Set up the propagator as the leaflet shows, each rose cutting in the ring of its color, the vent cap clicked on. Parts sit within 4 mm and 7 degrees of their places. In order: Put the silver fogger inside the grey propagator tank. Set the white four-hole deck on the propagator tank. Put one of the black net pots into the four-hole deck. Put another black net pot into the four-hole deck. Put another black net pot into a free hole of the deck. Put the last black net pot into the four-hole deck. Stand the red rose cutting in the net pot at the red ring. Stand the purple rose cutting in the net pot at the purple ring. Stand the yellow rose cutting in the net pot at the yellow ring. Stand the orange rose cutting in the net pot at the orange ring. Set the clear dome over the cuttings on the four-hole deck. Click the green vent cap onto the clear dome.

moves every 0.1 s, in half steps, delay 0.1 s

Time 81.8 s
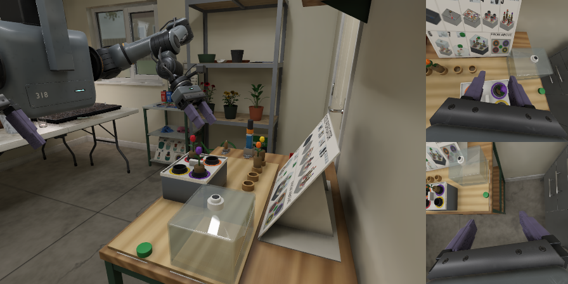C519 R414541347549587503479515403094e314494319 L496546428555573460442499419051e466471526

L569480574498502498500e481518588
L573496576e481526582
L573508576500502496500e480532574
L573514576500502496504e480534568
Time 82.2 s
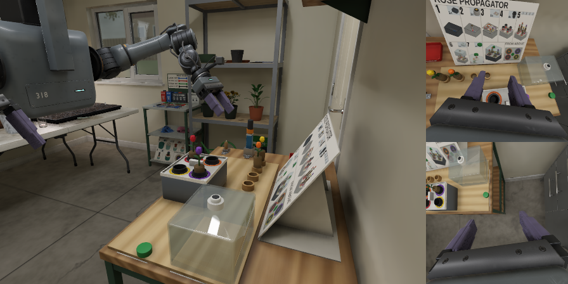C519 R414541347549587503479515403094e314494319 L513540446556571458441499420051e462473545

L573520578498502498500e481534558
L571524576
L569530576498500498500
L568536572
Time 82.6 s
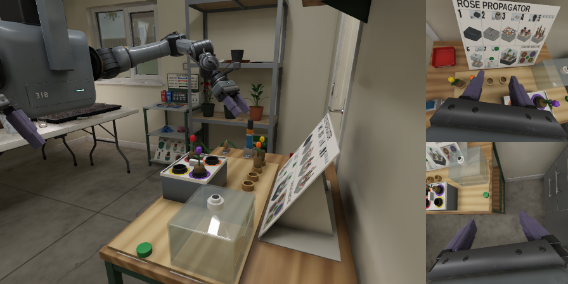C519 R414541347549587503479515403094e314494319 L529545463556570457439499420055e457481558

L568542572500500498500
L566542571500502496500
L566542571498502496500e495520512
L564546569
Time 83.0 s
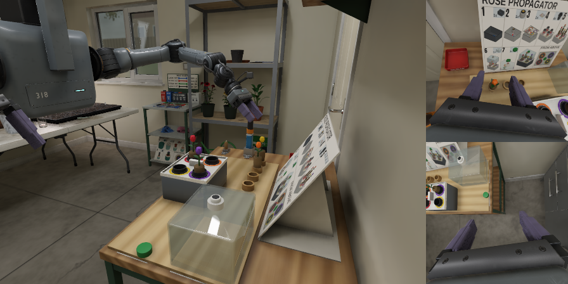C519 R414541347549587503479515403094e314494319 L544554479557569456439500421055e455488564

L551554554
L533562535
L515552517500500498500
L504534506
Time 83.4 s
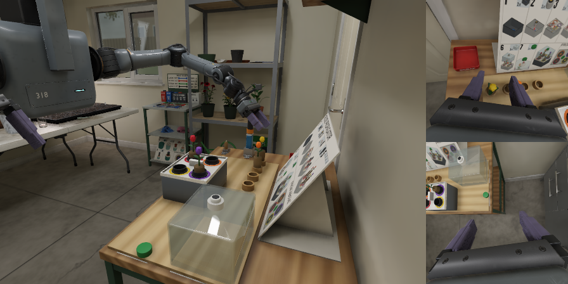C519 R414541347549587503479515403094e314494319 L554565489557569455438500421055e456493563

L500516502
L500506500
hold
hold
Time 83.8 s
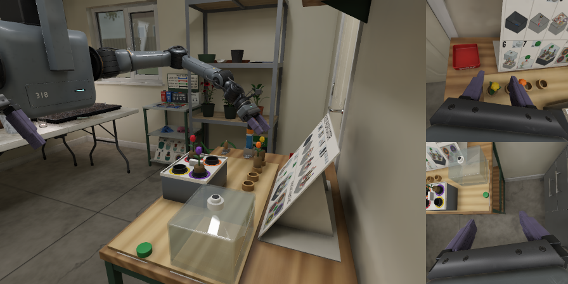C519 R414541347549587503479515403094e314494319 L554570490558568455438500421055e457495563

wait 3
L496510500
L494526501
L496548500e504528498
L500564500
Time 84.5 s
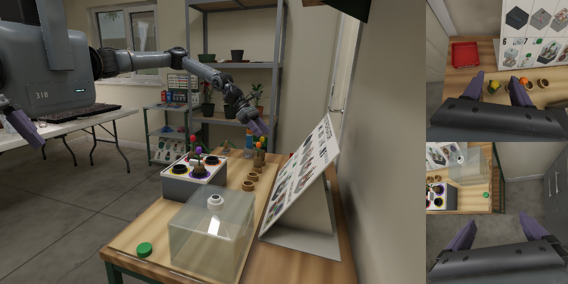C519 R414541347549587503479515403094e314494319 L554574490558568455438500421055e457496563

L500572500
L500568500
L498552500
L498534500
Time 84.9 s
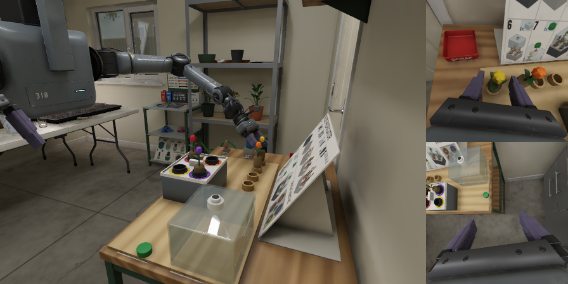C519 R414541347549587503479515403094e314494319 L554589490558568455438500421055e459503560

L500516500
hold
hold
L500500500500500500466
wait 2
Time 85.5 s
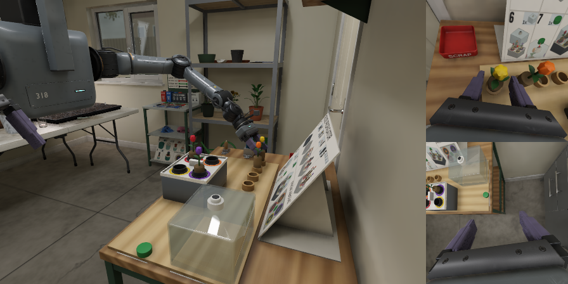C519 R414541347549587503479515403094e314494319 L553592490558568455438500421055e460506559

hold
hold
hold
hold
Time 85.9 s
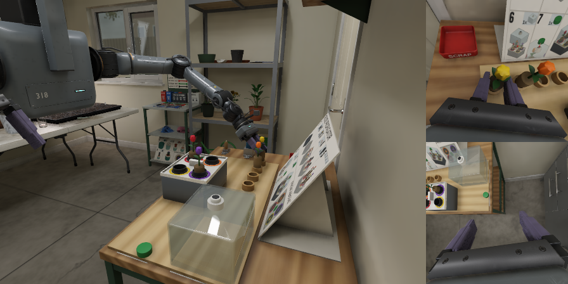C519 R414541347549587503479515403094e314494319 L553592490558568455438500421032e460506559

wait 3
L500486500
L500468500
L502442502
L500418498
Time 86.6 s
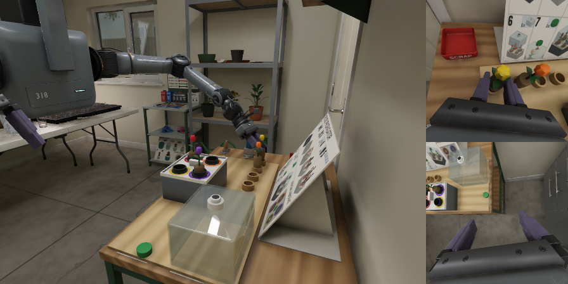C519 R414541347549587503479515403094e314494319 L553590490558568455438500421032e459504560

L494402495
L485396489e482456522
L470400478e482458520
L457408468e483464515
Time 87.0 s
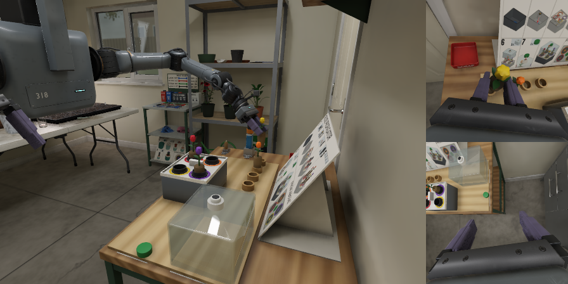C519 R414541347549587503479515403094e314494319 L552568489558568455438500421032e456496565

L440430455500502502500
L427450442500504500500
L418474435500506500500
L414490433
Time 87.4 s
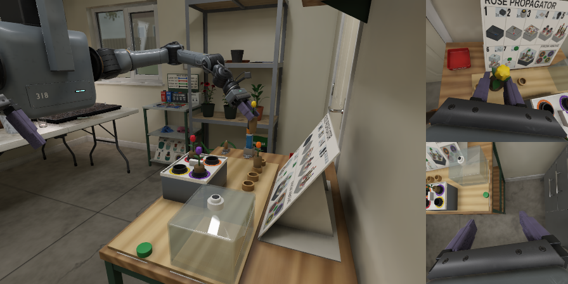C519 R415541347549587503479515403094e314495319 L541553481557568454438500422032e452491568

L412500433500504500500
L412504433500504500500e511488485
L412508433498504502500e516484477
L414510433498504502500
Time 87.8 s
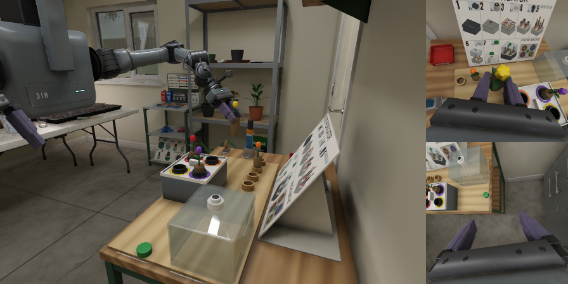C519 R414541347549587503479515403094e314494319 L520551464556568452435500424032e453489566

L414512433500506500500
L412512433500506500500
L412516433e533484439
L414516433498504502500e534480427
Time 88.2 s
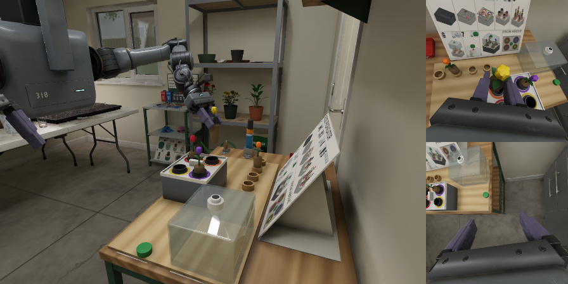C519 R414541347549587503479515403094e314494319 L503553451554568450433499426032e459487557

L416518435e535482415
L416518437498504500500e532486409
L429518444498504500500
L444518459
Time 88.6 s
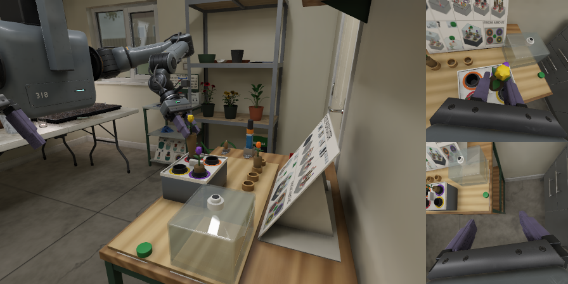C519 R414541347549587503479515403094e314494319 L481557435552567448431498428032e467483539

L468522477
L487524491
L498516498500502500500
hold
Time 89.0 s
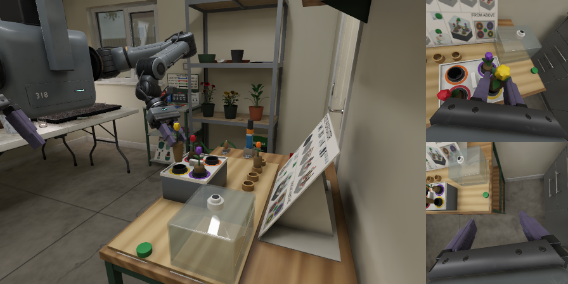C519 R414541347549587503479515403094e314494319 L473562429552567447430498429032e470484528

hold
hold
hold
L502510500
L502522500502500500500
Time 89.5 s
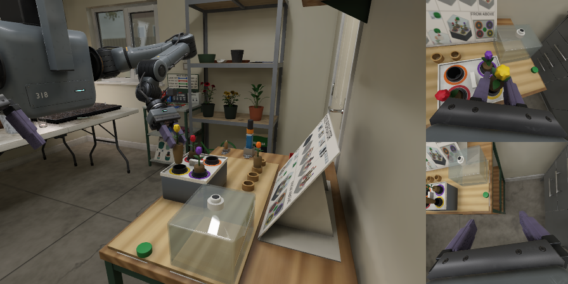C519 R414541347549587503479515403094e314494319 L473563429551567447429498429032e470485528

L500536500
L500548498e505528494
L500552500
L500544502
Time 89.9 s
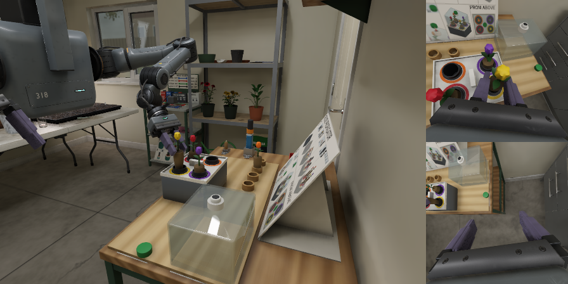C519 R414541347549587503479515403094e314494319 L474569429551568447429498429032e471489527

L500534502
L500522500500500500519
L500512500
hold
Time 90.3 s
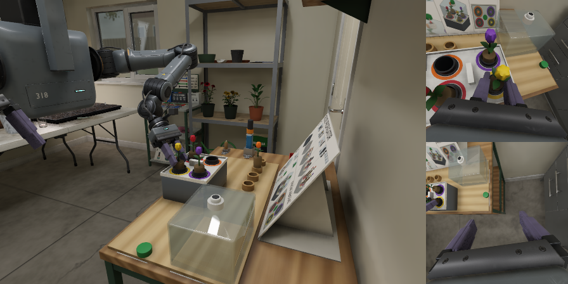C519 R414541347549587503479515403094e314494319 L474578429551568447429498429032e471495527

hold
hold
hold
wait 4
L500488500
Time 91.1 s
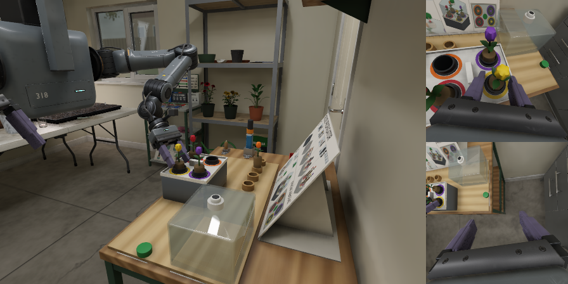C519 R414541347549587503479515403094e314494319 L474579429551568447429498429051e471495527

L500472500
L502448500
L502428500e492446501
L506412503e487432509
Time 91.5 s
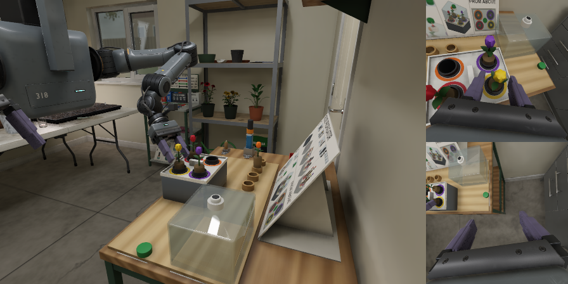C519 R414541347549587503479515403094e314494319 L474572429551568447429498429051e471492528

L513402507
L525402514
L538410523
L555428531500502502500
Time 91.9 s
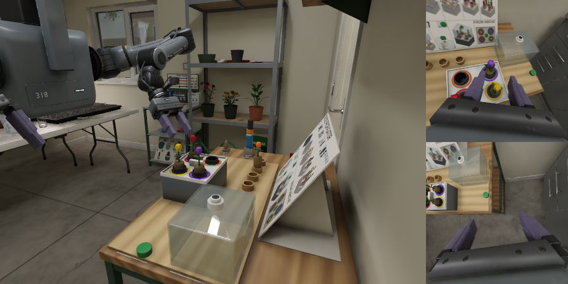C519 R414541347549587503479515403094e314494319 L477552430551568447429498429051e467478533

L570448540502508502500
L580472547504510502500e471514579
L585490551502508502500
L587504551502506502500
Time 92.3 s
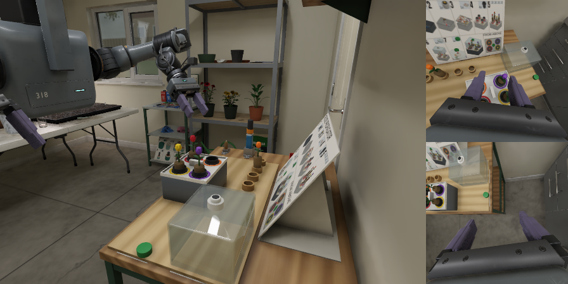C519 R414541347549587503479515403094e314494319 L489540438549569446427498432051e461478550

L585514551502506500504
L585522551502508500500
L585526551502506502500
L583532551502506502500e495516512
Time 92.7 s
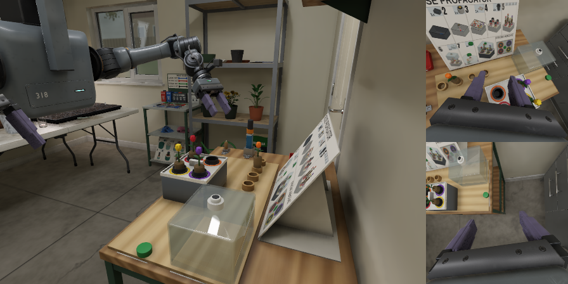C519 R414541347549587503479515403094e314494319 L510542450544571445423499437051e457484560

L582536549502506500500e499512506
L580540549502506500500
L578544548502506500500
L576546546502506500500
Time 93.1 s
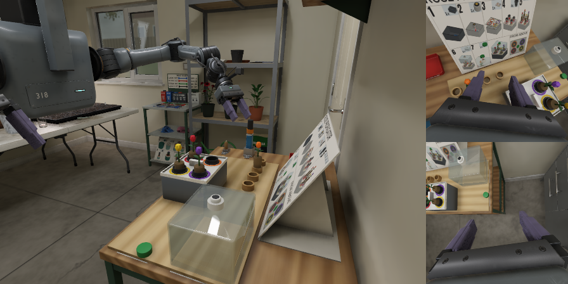C519 R414541347549587503479515403094e314494319 L529550462541572444420499441055e457488561

L572548544502504500500
L557558535502502500500
L538562523502502500500
L517550511
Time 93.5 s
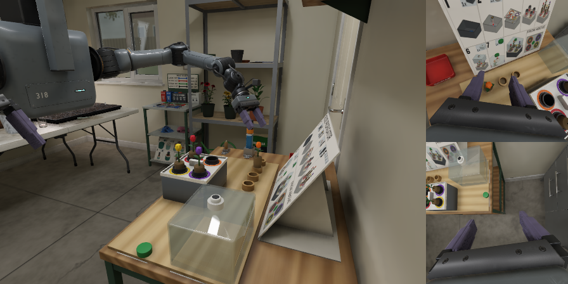C519 R414541347549587503479515403094e314494319 L543560470539573444418500443055e460493557

L504532504
L500516500
hold
hold
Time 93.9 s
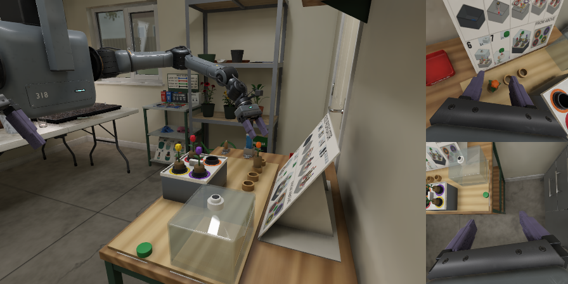C519 R414541347549587503479515403094e314494319 L546570472538573444417500444055e462496555

hold
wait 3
L500512500
L500528500
L500550500
